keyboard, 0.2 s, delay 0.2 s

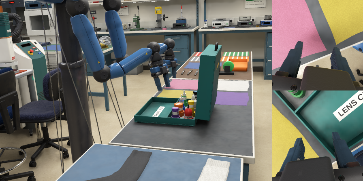R 127 475 1700, 21 97 -12, -77 9 -64, 56. L 200 508 2049, 0 100 0, -84 0 -54, 56. Base. Camera 586, -2 28 96, 100 6 0

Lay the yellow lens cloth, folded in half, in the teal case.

R> d8 f6 w9 i2 e7 j1 L> d7 f3 s12 e7
